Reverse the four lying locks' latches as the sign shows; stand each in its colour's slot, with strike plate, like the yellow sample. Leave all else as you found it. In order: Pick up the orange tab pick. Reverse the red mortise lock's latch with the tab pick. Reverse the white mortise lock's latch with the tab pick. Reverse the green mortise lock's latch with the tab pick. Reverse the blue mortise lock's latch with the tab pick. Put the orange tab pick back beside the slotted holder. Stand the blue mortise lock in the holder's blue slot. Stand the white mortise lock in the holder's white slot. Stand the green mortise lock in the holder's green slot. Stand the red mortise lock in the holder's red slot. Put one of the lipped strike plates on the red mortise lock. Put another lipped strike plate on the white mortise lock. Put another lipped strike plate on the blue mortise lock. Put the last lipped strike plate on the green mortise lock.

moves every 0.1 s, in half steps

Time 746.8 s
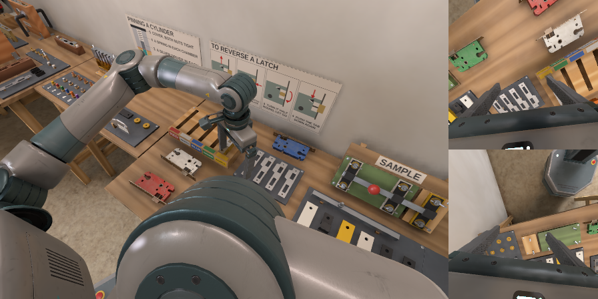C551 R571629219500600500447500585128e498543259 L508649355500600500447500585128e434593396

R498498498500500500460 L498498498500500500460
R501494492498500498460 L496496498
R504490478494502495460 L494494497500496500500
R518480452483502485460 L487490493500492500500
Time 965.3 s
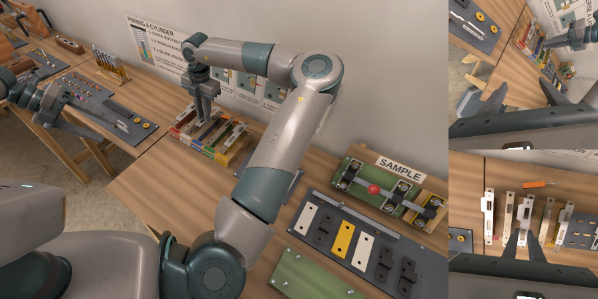C551 R481648403500600499582499443023e550574355 L412627369570571507571430507088e292596323

R478520520
R491514507
hold
hold
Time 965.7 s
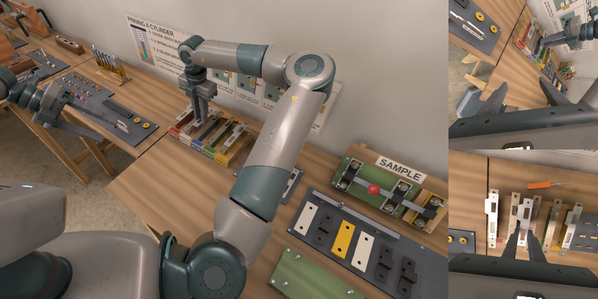C551 R478651406500600499582500443023e547575357 L412627368570571507571430507088e292596323

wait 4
R504498498
hold
hold
hold
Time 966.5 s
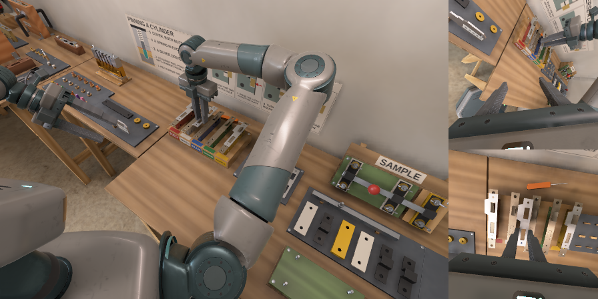C551 R478651406500600499582500443023e548575357 L412627368570571507571430507088e292596323

hold
R492498505
R481500512
R468502521
R460504525502498500500
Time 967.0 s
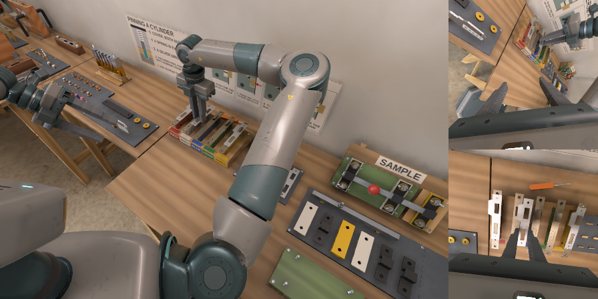C551 R475651408500600499582500443023e545575358 L412627368570571507571430507088e292596323

R466506521
R477508512
R490510505
R496512500
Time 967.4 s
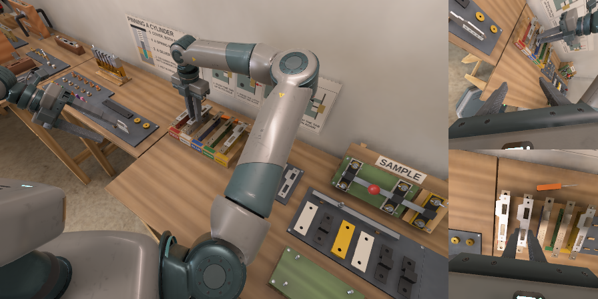C551 R472653411500600500582500443023e541576361 L412627368570571507571430507088e292596323

R498512500
R498512500
R500510500
R500510498
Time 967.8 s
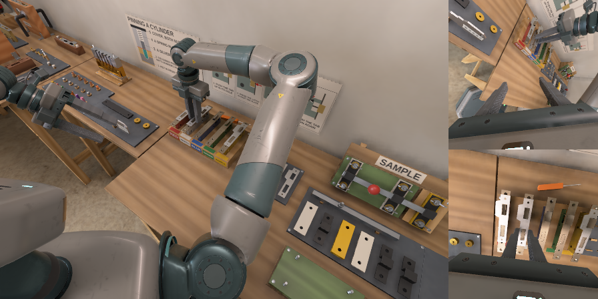C551 R471655411500600500582500443023e541577362 L412627368570571507571430507088e292596323

R502506498
hold
hold
hold
R500498498500500500514
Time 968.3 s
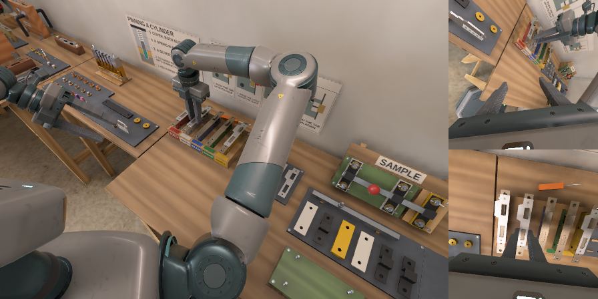C551 R471656411500600500582500443023e541577362 L412627368570571507571430507088e292596323

hold
hold
hold
hold
R502492498
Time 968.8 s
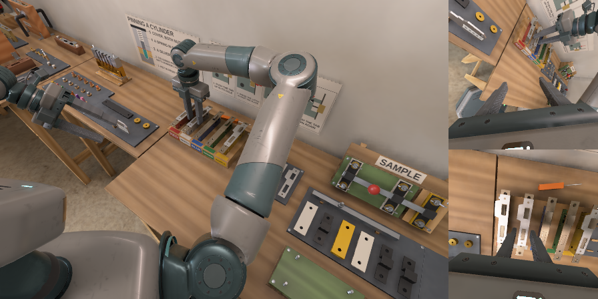C551 R471655411500600500582500443037e541577362 L412627368570571507571430507088e292596323

R504482496
R509466491
R520456480
R541456463
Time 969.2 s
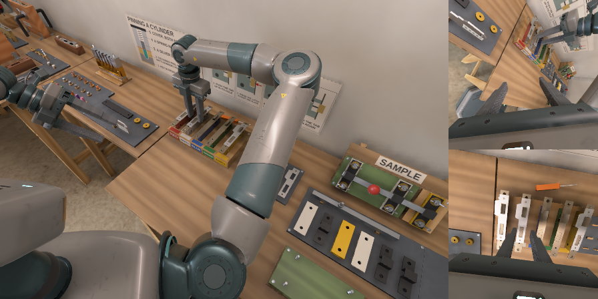C551 R473651409500600500582500443037e542576361 L412627368570571507571430507088e292596323

R564462445e563482455
R588476425e587490441
R603486413e603500429
R613494404e610512421
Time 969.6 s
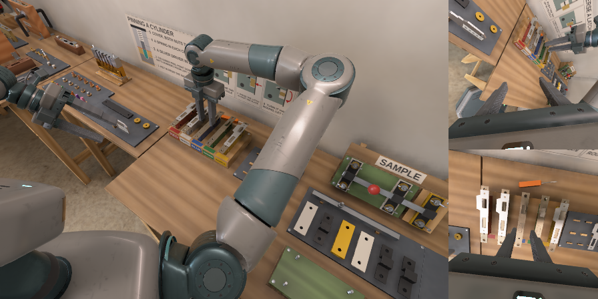C551 R486647398500600501582501443037e554574352 L412627368570571507571430507088e292596323

R614498402
R616500400
R614500400
R614504400
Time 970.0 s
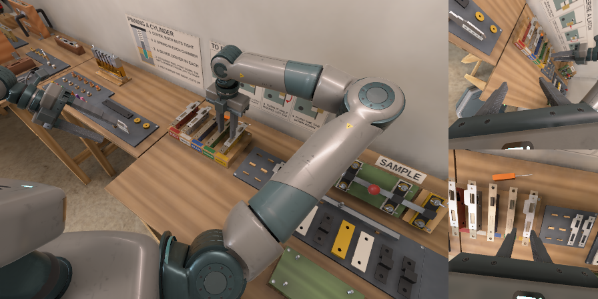C551 R502647385499600501582501443037e573578337 L412627368570571507571430507088e292596323

R614510402
R612522402
R611532405e583572389
R609542405e577584385
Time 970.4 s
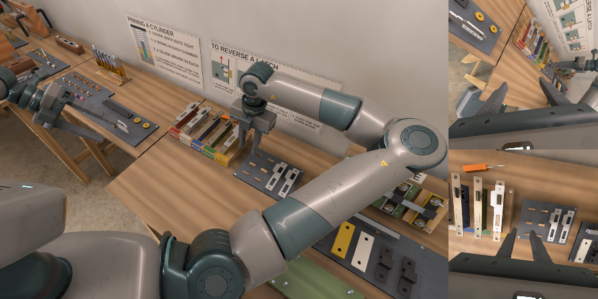C551 R520650370499600501582501443037e589588319 L412627368570571507571430507088e292596323

R607546407
R597546414
R588542423
R567532440
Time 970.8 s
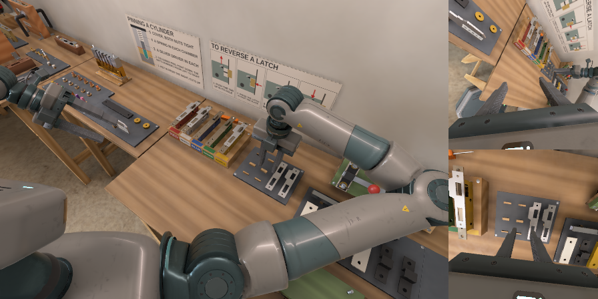C551 R538658355499600501582501443037e599604300 L412627368570571507571430507088e292596323

R547522458
R524512476
R511504487
hold
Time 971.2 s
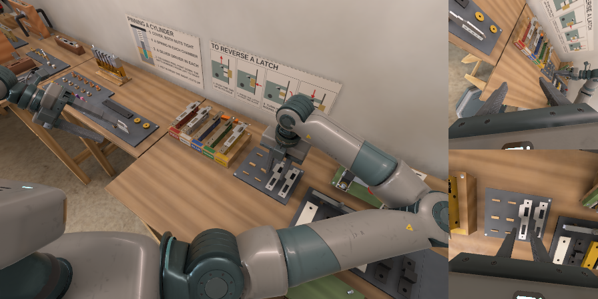C551 R542660351499600500582501443037e601612293 L412627368570571507571430507088e292596323

R500498496500500498500
R500498498
hold
hold
R498506498
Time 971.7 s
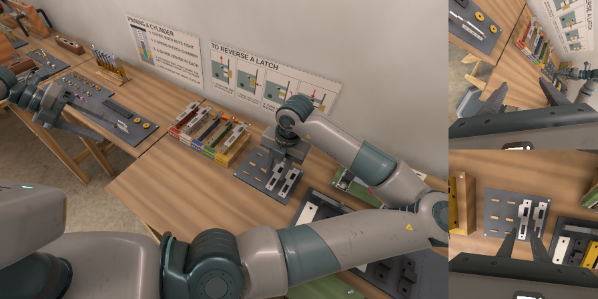C551 R542660351500600500582500443037e601611293 L412627368570571507571430507088e292596323

R500514498
R500530498500502500500
R500540498
R500546498
